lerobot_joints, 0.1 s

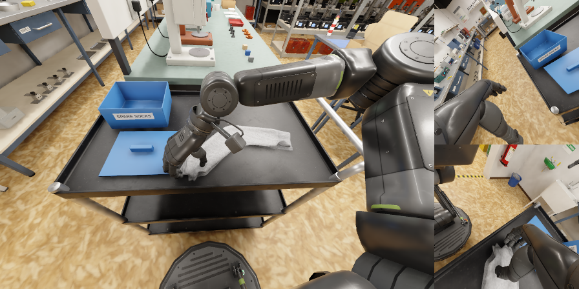R joints 124 34 -105 116 119 -52 -27, 381 -21 869, 2 -12 -99, -18 98 -12, 52, tips 15 12 125, 21 78 125, 4 79 125, -13 79 121, -28 78 109. L joints 130 81 -75 113 -86 95 -152, 425 379 1053, 0 0 -100, -100 9 0, 96, tips 15 13 123, 21 -104 125, 4 -107 126, -12 -107 122, -28 -104 102. Torso joints 157. Base. Head -16 40. Camera 175 -21 1228, 59 -21 -78, -26 -96 6
{"right_j1.pos": 123.5, "right_j2.pos": 33.6, "right_j3.pos": -105.4, "right_j4.pos": 116.4, "right_j5.pos": 118.6, "right_j6.pos": -51.8, "right_j7.pos": -27.3, "right_grip.pos": 54, "right_thumb_x.pos": 15.0, "right_thumb_y.pos": 11.7, "right_thumb_z.pos": 124.5, "right_index_x.pos": 20.9, "right_index_y.pos": 78.4, "right_index_z.pos": 125.5, "right_middle_x.pos": 4.1, "right_middle_y.pos": 78.7, "right_middle_z.pos": 125.3, "right_ring_x.pos": -12.6, "right_ring_y.pos": 78.7, "right_ring_z.pos": 121.5, "right_little_x.pos": -27.9, "right_little_y.pos": 77.8, "right_little_z.pos": 109.3, "left_j1.pos": 130.1, "left_j2.pos": 80.9, "left_j3.pos": -75.2, "left_j4.pos": 113.0, "left_j5.pos": -86.3, "left_j6.pos": 94.7, "left_j7.pos": -151.9, "left_grip.pos": 100, "left_thumb_x.pos": 15.0, "left_thumb_y.pos": 12.6, "left_thumb_z.pos": 122.8, "left_index_x.pos": 21.0, "left_index_y.pos": -104.2, "left_index_z.pos": 124.7, "left_middle_x.pos": 3.9, "left_middle_y.pos": -106.5, "left_middle_z.pos": 125.7, "left_ring_x.pos": -12.2, "left_ring_y.pos": -106.5, "left_ring_z.pos": 121.6, "left_little_x.pos": -27.8, "left_little_y.pos": -104.2, "left_little_z.pos": 102.2, "t1.pos": 157.1, "forward.pos": 0.0, "left.pos": 0.0, "turn_left.pos": 0.0, "pan.pos": -15.6, "tilt.pos": 40.0}

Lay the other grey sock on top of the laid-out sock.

{"right_j1.pos": 123.3, "right_j2.pos": 34.1, "right_j3.pos": -105.4, "right_j4.pos": 116.5, "right_j5.pos": 118.6, "right_j6.pos": -52.0, "right_j7.pos": -27.8, "right_grip.pos": 46, "right_thumb_x.pos": 15.0, "right_thumb_y.pos": 16.2, "right_thumb_z.pos": 124.5, "right_index_x.pos": 20.9, "right_index_y.pos": 73.4, "right_index_z.pos": 125.5, "right_middle_x.pos": 4.1, "right_middle_y.pos": 73.7, "right_middle_z.pos": 125.3, "right_ring_x.pos": -12.6, "right_ring_y.pos": 73.7, "right_ring_z.pos": 121.5, "right_little_x.pos": -27.9, "right_little_y.pos": 72.8, "right_little_z.pos": 109.3, "left_j1.pos": 130.1, "left_j2.pos": 80.9, "left_j3.pos": -75.2, "left_j4.pos": 113.0, "left_j5.pos": -86.3, "left_j6.pos": 94.7, "left_j7.pos": -151.9, "left_grip.pos": 100, "left_thumb_x.pos": 14.9, "left_thumb_y.pos": 12.7, "left_thumb_z.pos": 123.3, "left_index_x.pos": 21.0, "left_index_y.pos": -105.6, "left_index_z.pos": 124.6, "left_middle_x.pos": 4.0, "left_middle_y.pos": -106.7, "left_middle_z.pos": 125.6, "left_ring_x.pos": -12.2, "left_ring_y.pos": -106.7, "left_ring_z.pos": 121.5, "left_little_x.pos": -27.7, "left_little_y.pos": -104.5, "left_little_z.pos": 102.6, "t1.pos": 157.1, "forward.pos": 0.0, "left.pos": 0.0, "turn_left.pos": 0.0, "pan.pos": -15.6, "tilt.pos": 39.9}
